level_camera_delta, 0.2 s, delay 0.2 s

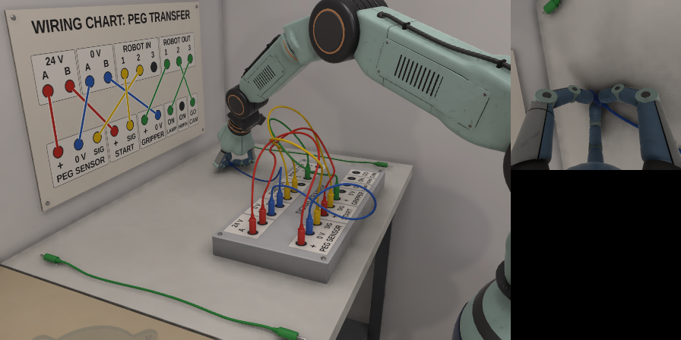R -72 429 1177, -21 81 54, 29 58 -76, 11, tips 0 -13 133, 13 6 133, -12 6 133. Base. Camera 436, 0 36 93, 100 1 0

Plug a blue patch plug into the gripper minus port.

R500497500500500500489t500504498i495498497m506498497
